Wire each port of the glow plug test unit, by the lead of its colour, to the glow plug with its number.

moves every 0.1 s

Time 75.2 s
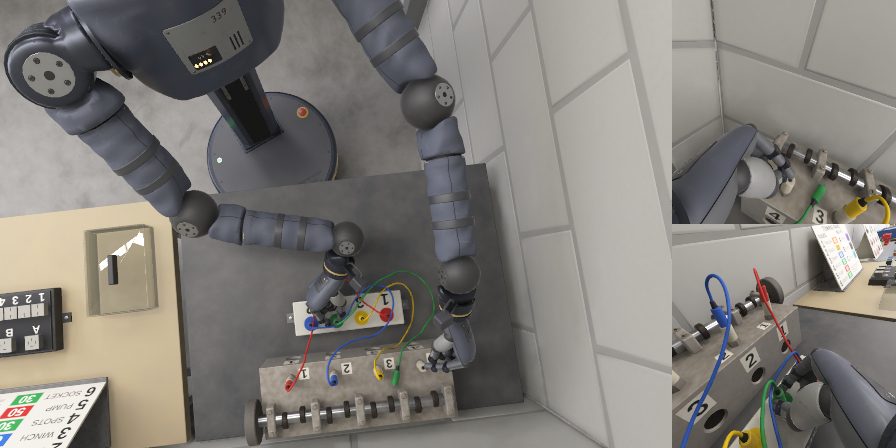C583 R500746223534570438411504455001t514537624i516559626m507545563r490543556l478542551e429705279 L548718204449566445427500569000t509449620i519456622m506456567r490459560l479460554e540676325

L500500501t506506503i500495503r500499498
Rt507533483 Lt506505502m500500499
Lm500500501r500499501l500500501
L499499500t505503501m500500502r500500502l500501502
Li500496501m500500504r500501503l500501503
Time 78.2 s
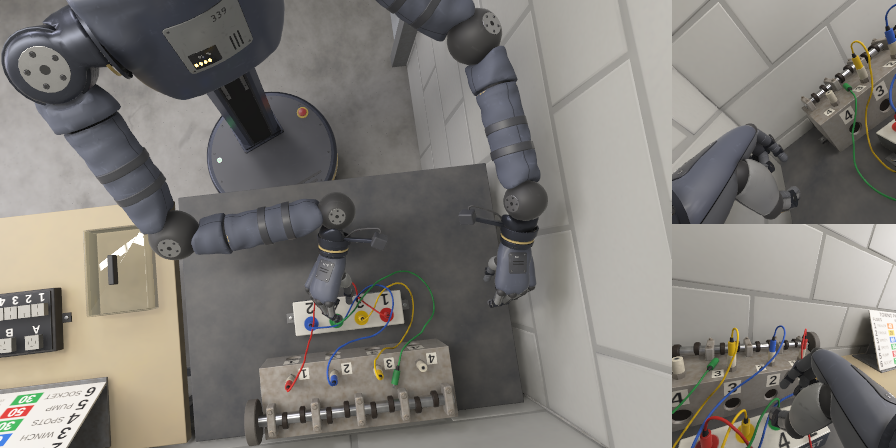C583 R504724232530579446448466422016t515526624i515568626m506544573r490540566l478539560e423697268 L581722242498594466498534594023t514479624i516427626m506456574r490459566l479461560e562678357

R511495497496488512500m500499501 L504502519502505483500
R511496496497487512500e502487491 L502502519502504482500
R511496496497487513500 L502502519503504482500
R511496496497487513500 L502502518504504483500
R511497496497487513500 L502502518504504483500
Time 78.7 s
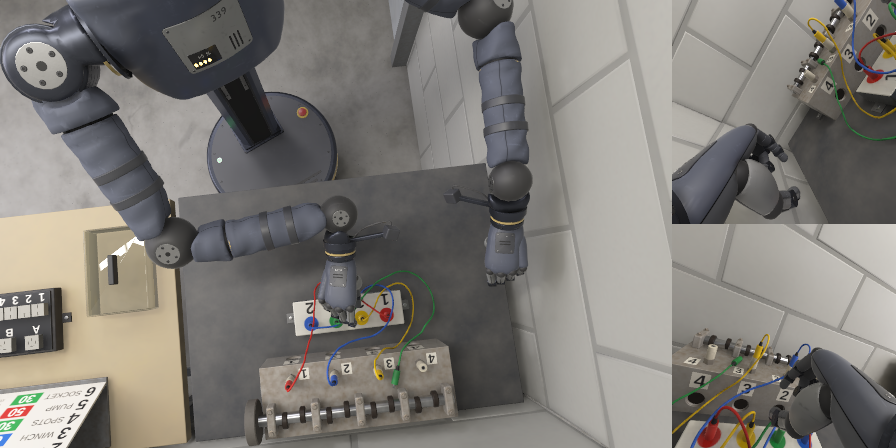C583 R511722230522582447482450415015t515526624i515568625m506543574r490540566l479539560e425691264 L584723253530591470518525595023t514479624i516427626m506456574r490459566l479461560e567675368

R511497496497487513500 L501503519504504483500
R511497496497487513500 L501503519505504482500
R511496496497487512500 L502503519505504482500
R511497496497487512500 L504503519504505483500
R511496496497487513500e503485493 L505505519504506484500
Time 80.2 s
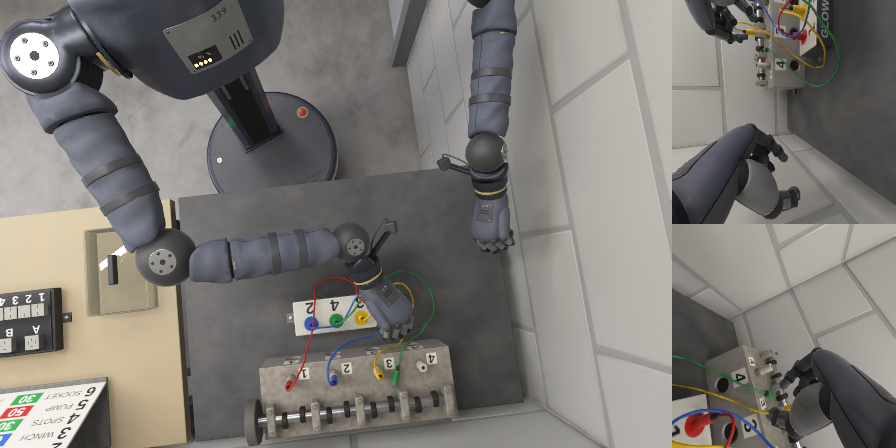C583 R529717223500580440576461448015t515526624i515568625m506543574r490540566l479539560e431670256 L589725269565570472539501592023t515479624i516427626m506456574r490459566l479461560e569674383

R510498495497487512500e507487499
R510500494497487513500e508490501
R510501494497487513500e507489501
R508503493497487512500
R507506491497488512500
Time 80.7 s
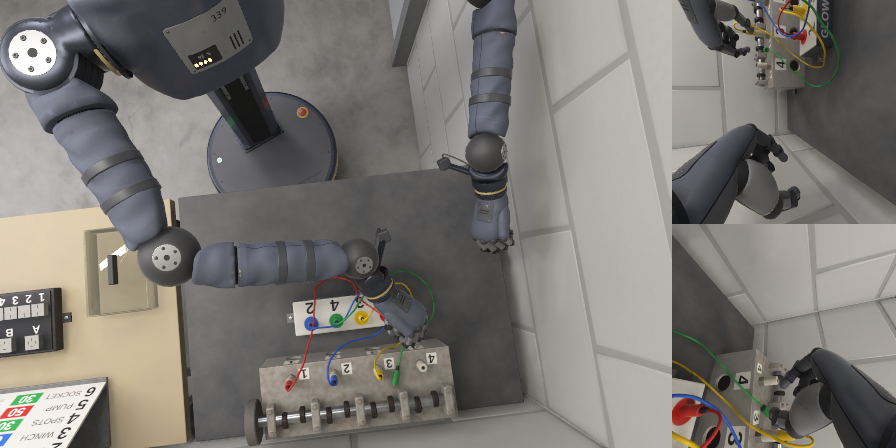C583 R534718219497575434594479472015t515526624i515568625m506543574r490540566l479539560e435664257 L589725269565570472539501592023t515479624i516427626m506456574r490459566l479461560e569674382

R505510488497488513500
R503516484497487513500
R501519483498489511500
R499519484498492508500
R499516486499494505500
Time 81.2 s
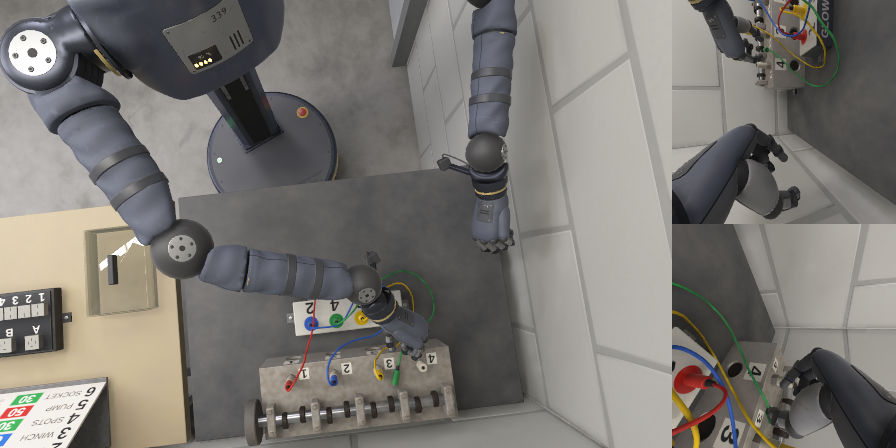C583 R535727210495571430600498491015t515526624i515568625m506543574r490540566l479539560e439664259 L589725269565570472539501592023t515479624i516427626m506456574r490459566l479461560e569674383

R498514488500497503500
R499509492500499501500
hold
hold
R499500500
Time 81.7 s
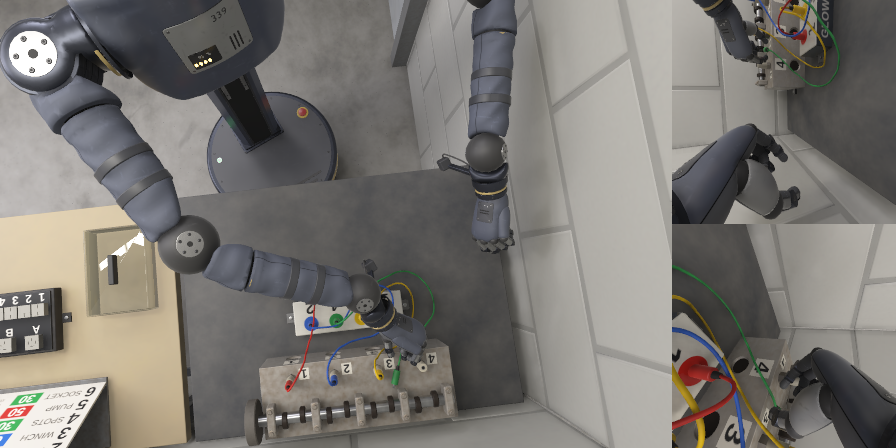C583 R535730208495571430600500493015t515526624i515568625m506543574r490540566l479539560e441666261 L589725269565570472539501592023t515479624i516427626m506456574r490459566l479461560e569674382

hold
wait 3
R499500500
hold
hold
hold
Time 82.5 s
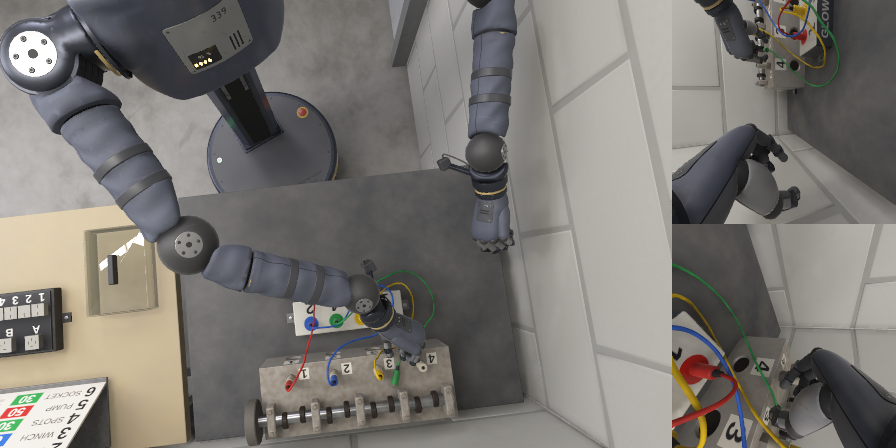C583 R535730207495571430600500493015t515526624i515568625m506543574r490540566l479539560e441666261 L589725269565570472539501592023t515479624i516427626m506456574r490459566l479461560e569674382

R500504496t500505500i500495500
R500508493499499500500
R500506495t500505500i500494500
R500502499t500505500i500494500
Rt500505500i500494500
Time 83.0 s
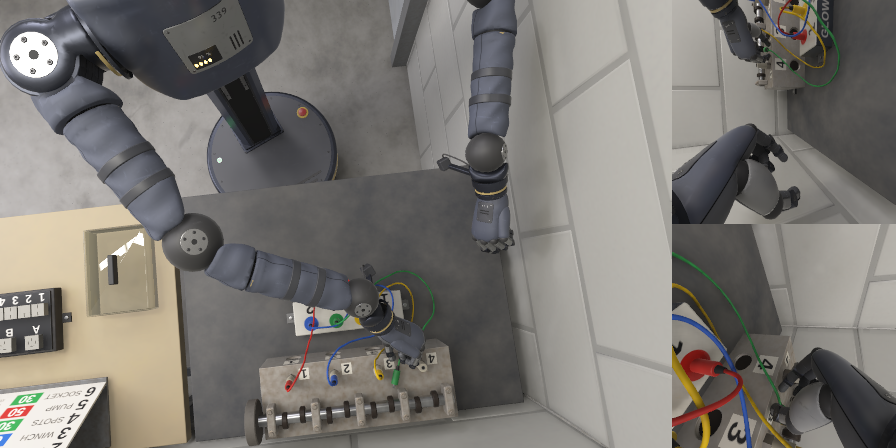C583 R535732205496570429600500494006t515531625i515562626m506543574r490540566l479539560e442668262 L589725269565570472539501592023t515479624i516427626m506456574r490459566l479461560e569674382

Ri501494500
Rt500505500i501493500
Rt500505500i501494500
Rt500505500i501493499
Rt500505500i501492498
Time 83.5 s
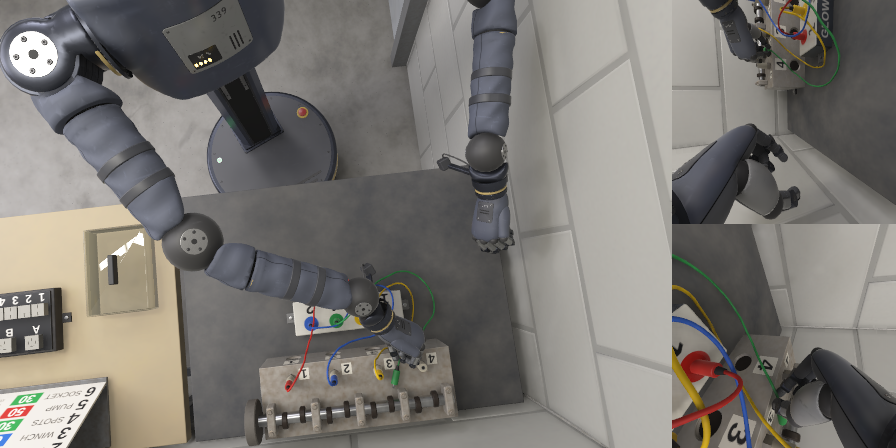C583 R535732206496570429600500494000t515538625i516554626m506543574r490540566l479539560e442668262 L589725269565570472539501592023t515479624i516427626m506456574r490459566l479461560e569674383

Rt500506500i501493498
R499499500t500507499i501493498
R499492502t500505499i501495499
R500483505t501508497i502489497m500500499r500500499l500500499e492494493 L500500500
R500478508500499500500t501511496i502486496m500500497r500500497l501500497
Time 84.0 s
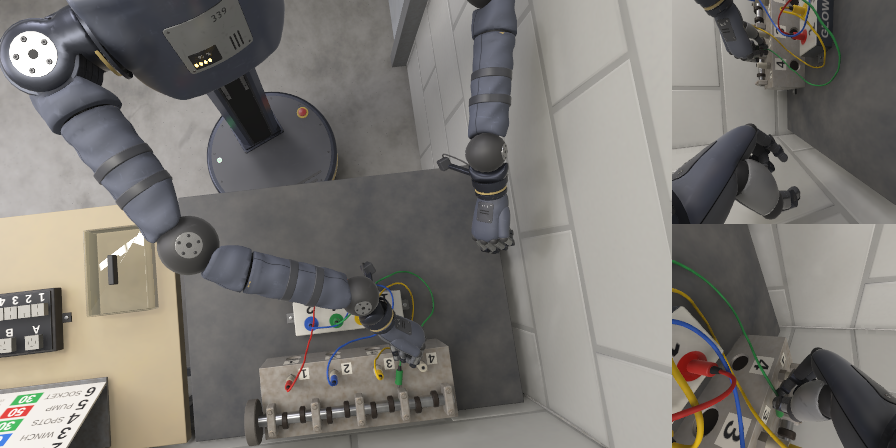C583 R535729207496570429600500494000t515540625i516555626m506543574r490540566l478539560e440667261 L589725269565570472539501592023t515479624i516427626m506456574r490459566l479461560e569674383

R500478513500497500500
R504484524500492500500t501512496i502486495m500500497r500500497l501501497
R508491534500486500500m500500497r500500497l501501497
R509495538500483500500m500500497
R509498538500482501500t501514495i503486495m500500497r500500497l500500498
